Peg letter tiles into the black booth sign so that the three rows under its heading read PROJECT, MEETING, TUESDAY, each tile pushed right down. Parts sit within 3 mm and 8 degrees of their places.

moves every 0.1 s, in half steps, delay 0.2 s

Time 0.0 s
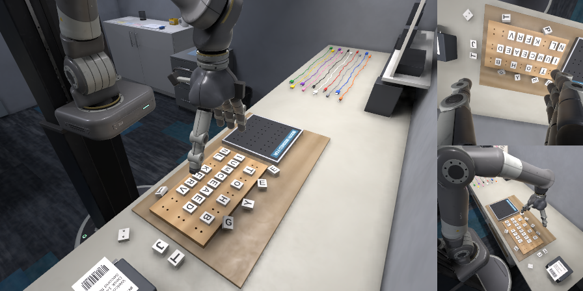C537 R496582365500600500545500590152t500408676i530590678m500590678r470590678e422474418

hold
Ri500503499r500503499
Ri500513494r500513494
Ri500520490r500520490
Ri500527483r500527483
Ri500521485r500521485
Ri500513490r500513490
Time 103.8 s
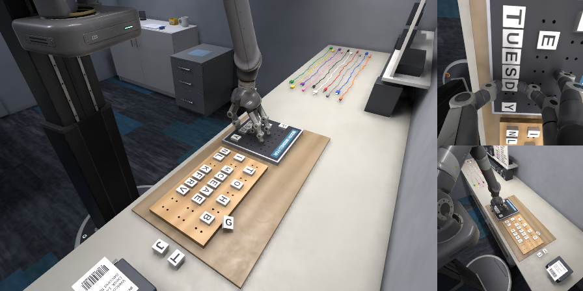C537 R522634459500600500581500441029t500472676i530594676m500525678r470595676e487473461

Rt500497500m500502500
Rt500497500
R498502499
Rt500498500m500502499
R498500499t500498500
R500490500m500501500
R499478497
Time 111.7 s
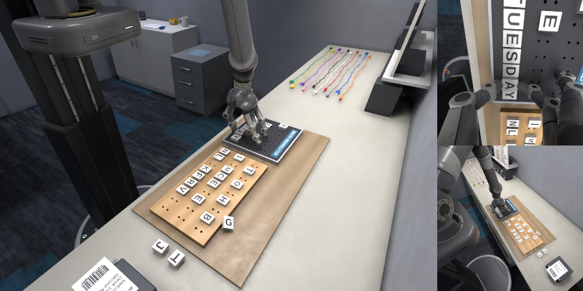C537 R518632453500600500581500441029t500473675i530595676m500525677r470601674e487469456

hold
R500502500
hold
hold
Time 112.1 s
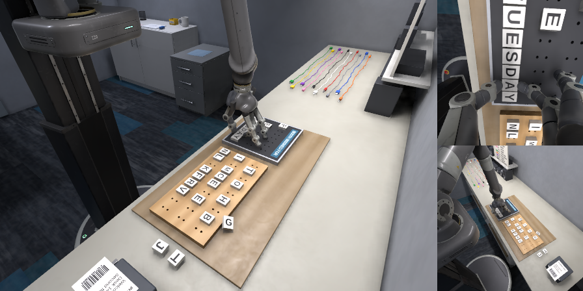C537 R518634453500600500581500441029t500473675i530595676m500525677r470601674e488471456

Rt500505499m500492498r500506497
Rt500502499m500497499r500503499
Rt500499500m500501500r500499500
Rt500498500m500502500r500497502
Rt500498500m500502500
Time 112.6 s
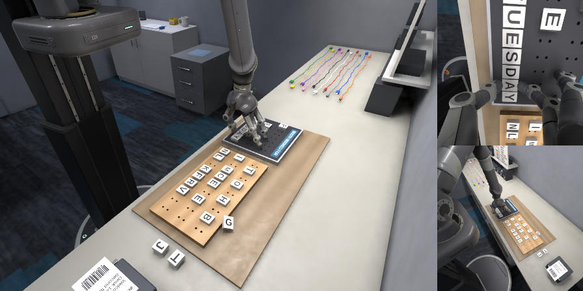C537 R518634453500600500581500441029t500472675i530595676m500525677r470605672e488471456

Rt500498500
R500500500t500498500i500505497m500501500r500506496
R500492500r500505497
R498482499t500498500
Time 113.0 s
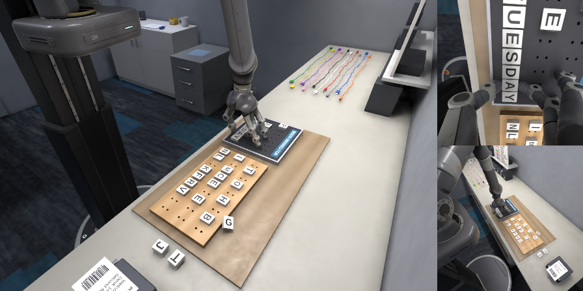C537 R518634453500600500581500441033t500471675i530595676m500527678r470601675e488471456

R497468490i500513493m500501500r500508495
R494456478i500517490r500514490
R488454445r500510493
R476464410i500512492m500501500r500513490
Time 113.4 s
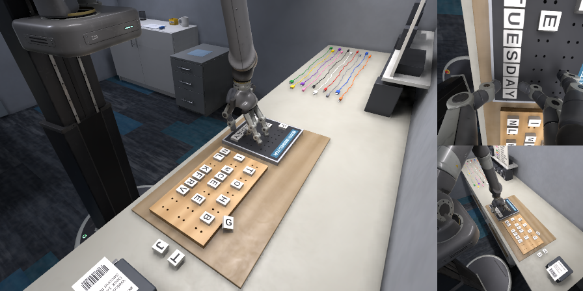C537 R518630452500600500581500441036t500469675i530603672m500528678r470606672e487467455

R470478388i500509493r500509492
R468488383i500507495r500508493
R467498385r500505496
R468506383i500503497r500505496
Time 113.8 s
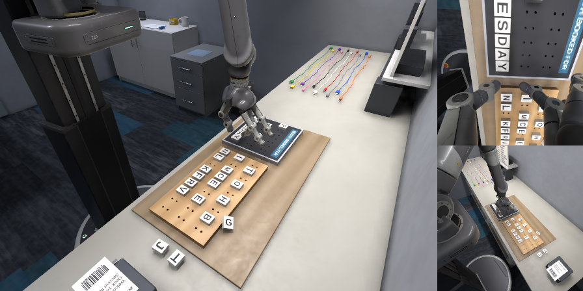C537 R513622434501600500581499441037t500469675i530622660m500529678r470619662e485459441

R471514391
R474522405
R482528434
R490528461r500502498
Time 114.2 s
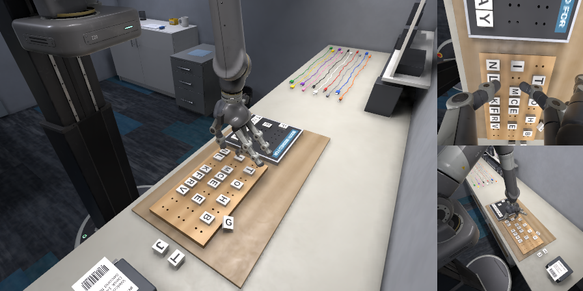C537 R506623409500600500581500441037t500469675i530624657m500529678r470623658e483459419

R496520483
hold
hold
Rr500503497
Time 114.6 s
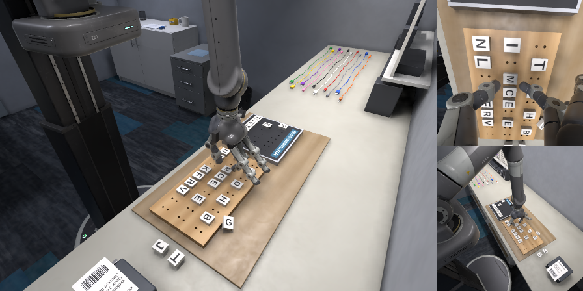C537 R504629399500600500581500441037t500469675i530624657m500529678r470623659e483464409

R499504502
R501508503
R503510503
R503510503
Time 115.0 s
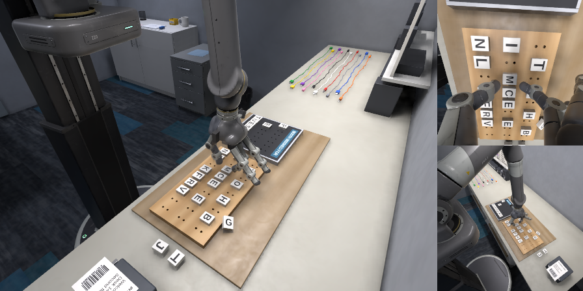C537 R504629399500600500581500441037t500469675i530624657m500529678r470623659e483464409

R499510502
R500510500
R500512500
R500512500
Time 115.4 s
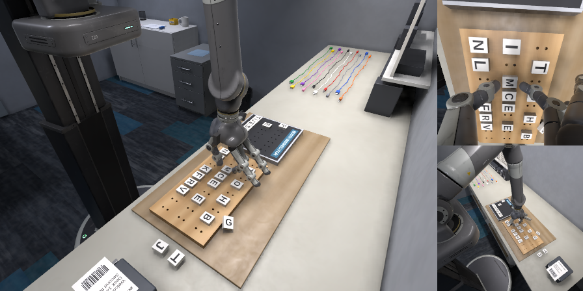C537 R504632400500600500581500441037t500469675i530624657m500529678r470622659e484466409

R500510500
hold
hold
Rt500500501
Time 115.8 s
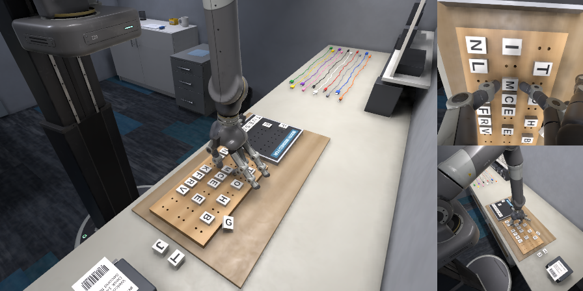C537 R504634400500600500581500441037t500469675i530624657m500529678r470622659e485469409

hold
Rt500504501m500496501r500502498
Rt500505500
Rt500505500m500495500
Rt500506500m500495500
Rt500503499i500499501m500495498r500502498
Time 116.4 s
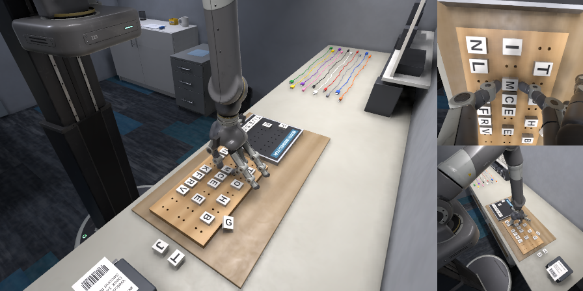C537 R504634400500600500581500441032t500471676i530624657m500527678r470622660e485468409

Rt500505498i500493506m500490497r500499501
R500498500t500506497m500489496r500495504
R500490500t500507498i500492506m500489497r500492506
R503478503i500492506r500492506
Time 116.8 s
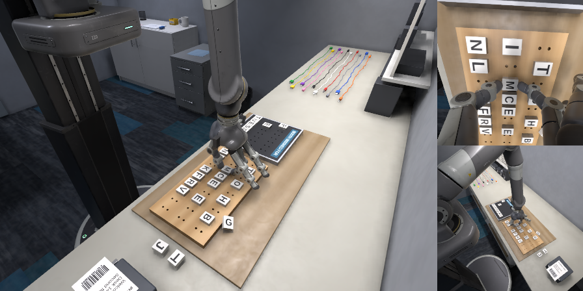C537 R504634400500600500581500441030t500472676i530621660m500525678r470620661e485468409

R511462515i500492506r500492506
R524456538i500492505r500492505
R544462568i500492505r500495503
R559474593i500492505
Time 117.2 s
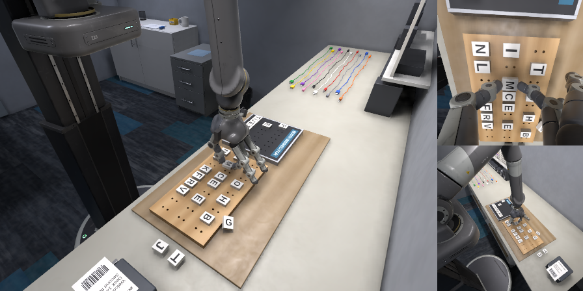C537 R506628402501600500581500441029t500472676i530611668m500525678r470610669e484464411

R567484605i500492505r500496502e515502612
R569490606i500493504r500495503
R568494608
R567498605r500496502
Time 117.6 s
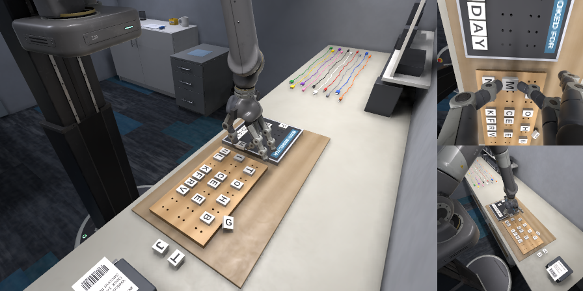C537 R519623423500600500581500441029t500472676i530601674m500525678r470604672e486461430

R569500606
R569504606
R569508606i500498500r500498501
R566512603
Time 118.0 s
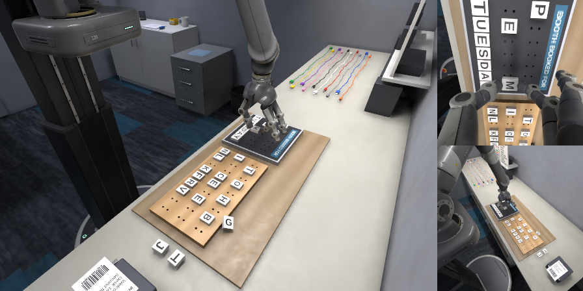C537 R534622446500600500581500441029t500472676i530598675m500525678r470599675e487466452

R561518594i500498501r500498501
R550522579
R535526553
R520524530
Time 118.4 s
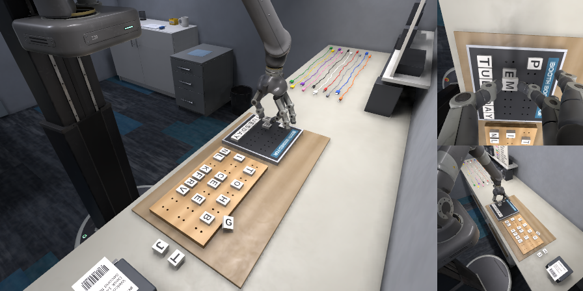C537 R548626468499600500581501441029t500472676i530596676m500525678r470598675e487478467

R506514511
hold
hold
hold
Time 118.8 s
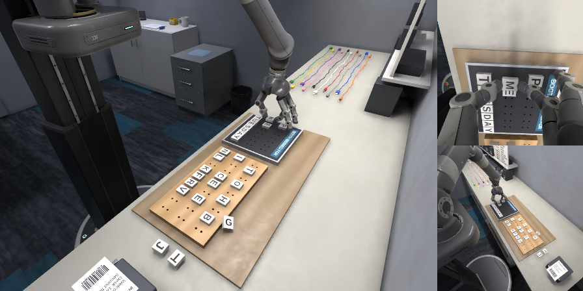C537 R552630474500600500581500441029t500472676i530596676m500525678r470598676e487486471

hold
R502502501
R501506503
R499510502
R500512500
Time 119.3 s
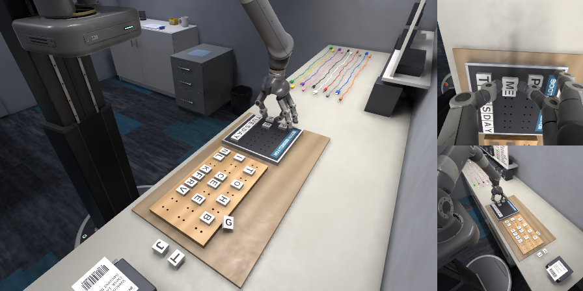C537 R552630474500600500581500441029t500472676i530596676m500525678r470598676e487486471

R500512500
R498512499
R498510499
R500510500
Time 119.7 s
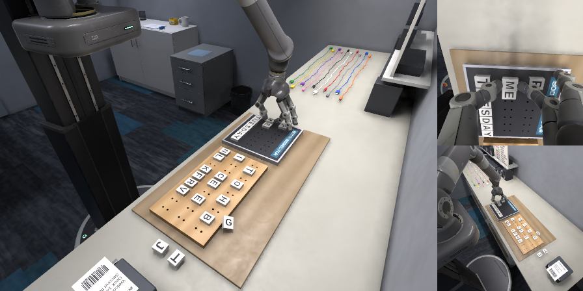C537 R552632474500600500581500441029t500472676i530596676m500525678r470598676e488488471

hold
hold
R500500500
hold
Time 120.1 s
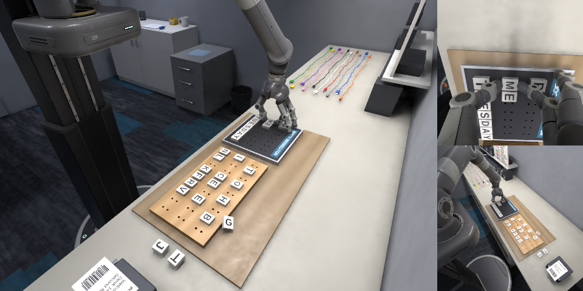C537 R552634474500600500581500441029t500472676i530596676m500525678r470597676e488490471

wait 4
Rt500504499m500494499
Rt500501500m500499500
Rt500499500m500501500
Rt500497500m500502500
Rt500496500m500503500
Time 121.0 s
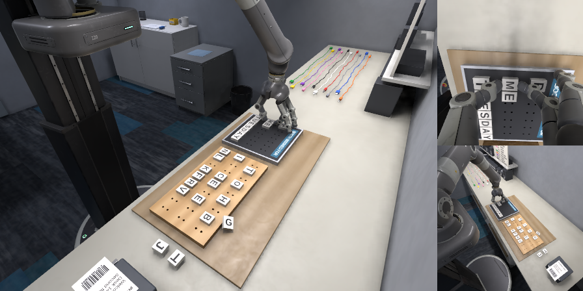C537 R552634474500600500581500441031t500472676i530596676m500526678r470597676e488490471

Rt500497500
hold
Rt500498500m500502500
R500496500
R500488500
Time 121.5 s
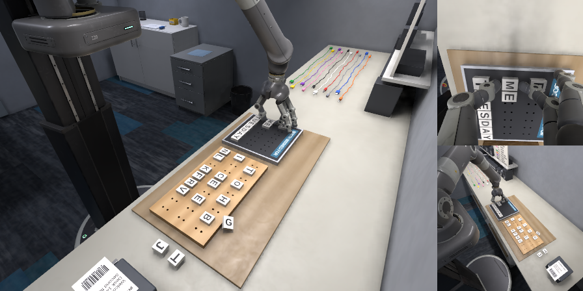C537 R552634474500600500581500441036t500469676i530596676m500528678r470597676e488490471

R496476494
R489462485t500501500i500513493r500512493
R476460464t500501500i500517490r500517490
R458466433i500516490r500516490
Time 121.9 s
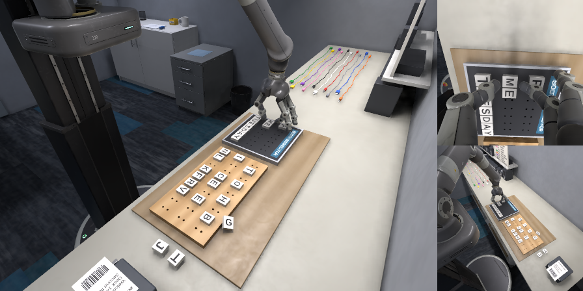C537 R551630474500600500581500441039t500467676i530596676m500530678r470598675e487487471

R444476410i500515489r500514490
R437482401i500513490r500511491
R434488402r500508493
R435492400i500505496
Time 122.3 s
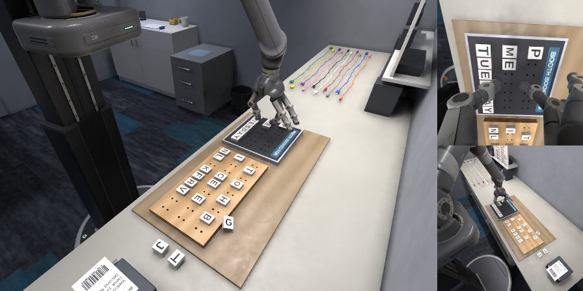C537 R542624458501600500581499441038t500468676i530617663m500530678r470619662e487473464

R435494400r500505496
R434496397
R433498399r500503497
R435500400
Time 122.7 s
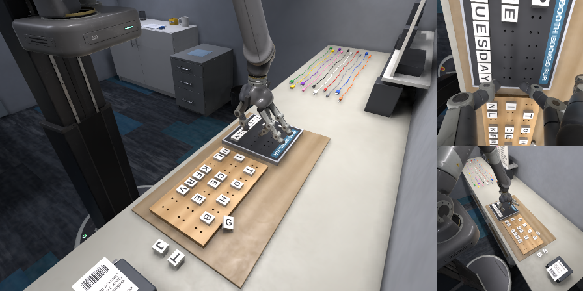C537 R527622436501600500581499441038t500468676i530624657m500530678r470623659e487464447

R434502402
R435504400
R435506400
R435510400
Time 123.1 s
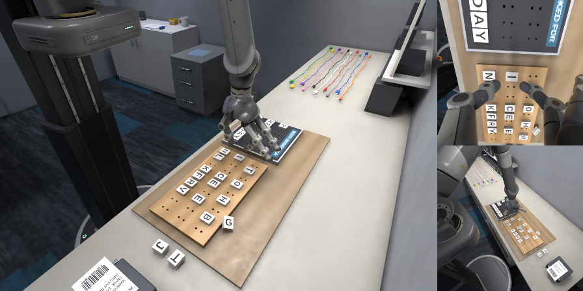C537 R512622414501600500581500441038t500468676i530624657m500530678r470625657e485459427

R437514405
R444518415
R454522432
R469524455500502500500
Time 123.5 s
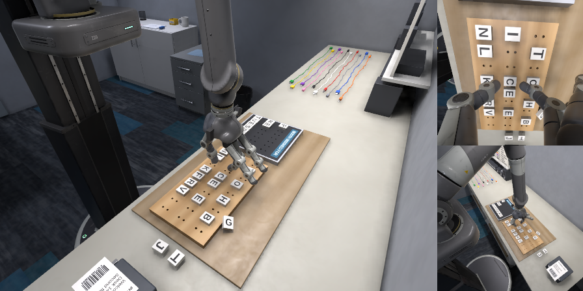C537 R499625392500600500581500441038t500468676i530624657m500530678r470625657e480459406

R484520476
hold
hold
hold
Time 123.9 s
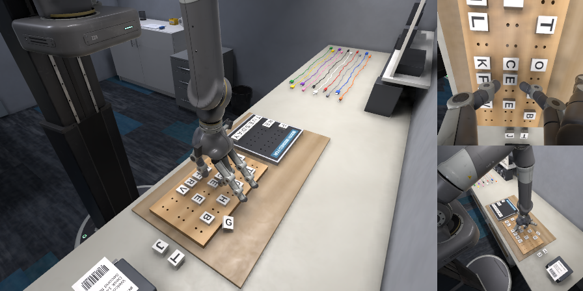C537 R493629383500600500581500441038t500468676i530624657m500530678r470625657e476463394

hold
R500502500
R502506501
R503510503500498500500
R503510503
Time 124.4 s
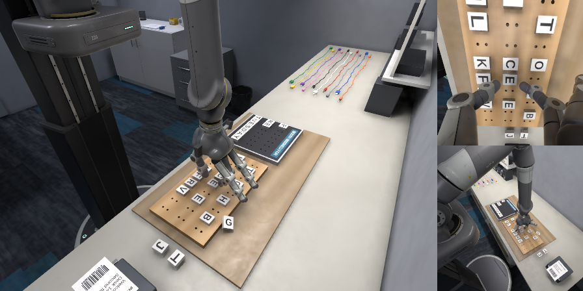C537 R493629384500600500580500441038t500468676i530624657m500530678r470625657e477463394

R502510501
R500510500
R498512499
R500512500
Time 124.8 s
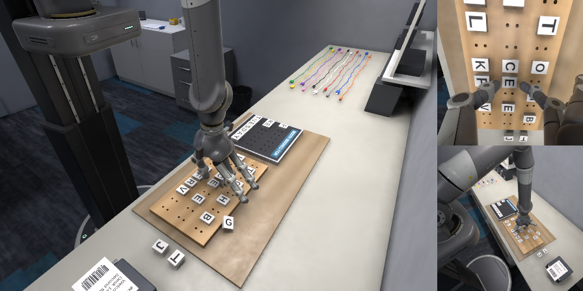C537 R493632384500600500581500441038t500468676i530624657m500530678r470625657e478465394

R500510500
R500506500
hold
hold
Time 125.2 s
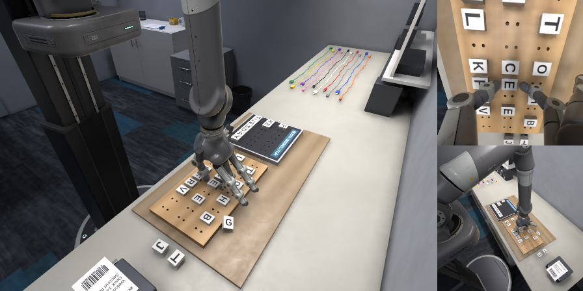C537 R493634384500600500581500441038t500468676i530624657m500530678r470625657e478468394

Rt500505500m500495500
hold
Rt500505500m500495500
Rt500502500m500495500
Rt500503499i500499501m500495498r500499501
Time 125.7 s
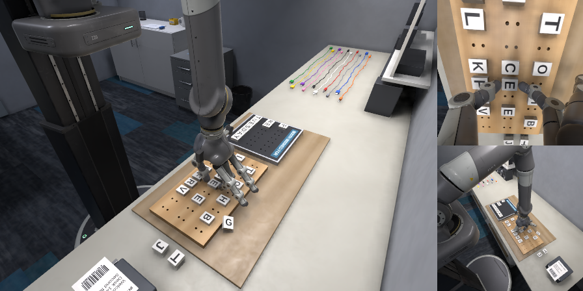C537 R493634384500600500581500441033t500471676i530624657m500527678r470625657e478468394

Rt500506498i500494505m500491497r500493506
R500498500t500507497i500493506m500490496
R500488500t500508498i500492506m500490497r500492506
R503476503i500492506r500492506
R508464512i500492506r500492506
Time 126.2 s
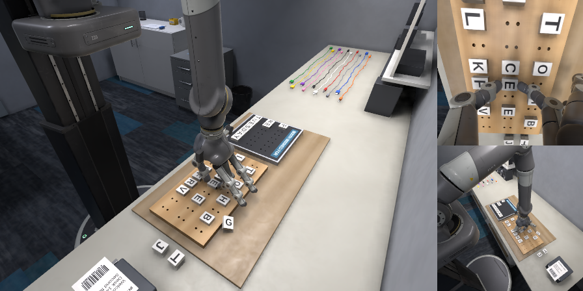C537 R493634384500600500581500441029t500472676i530620661m500525678r470620661e478468394

R521460534i500492505r500492505
R539464563i500492505r500492505
R555474587499500502500i500492505r500492505
R562482597i500492505r500492505
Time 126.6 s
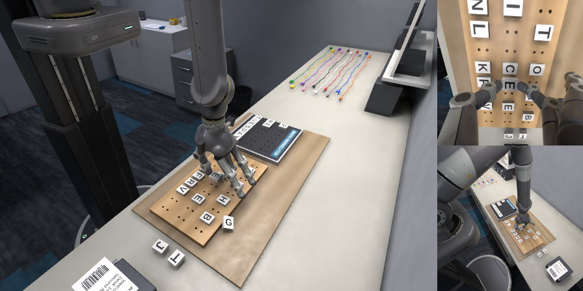C537 R495627387501600500581500441029t500472676i530610668m500525678r470610668e478461398

R562488597i500493504r500492504
R562492597
R561496598
R565500600r500497501
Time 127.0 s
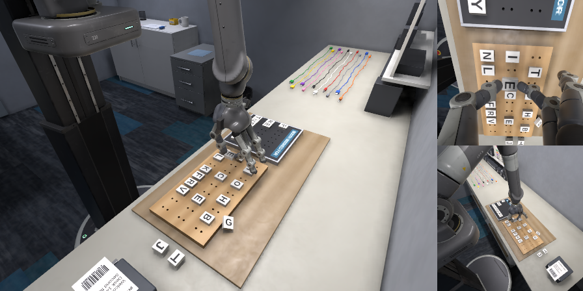C537 R509622408500600500581500441029t500472676i530600674m500525678r470600674e483458419

R565502600
R564502597
R561506598
R564510597
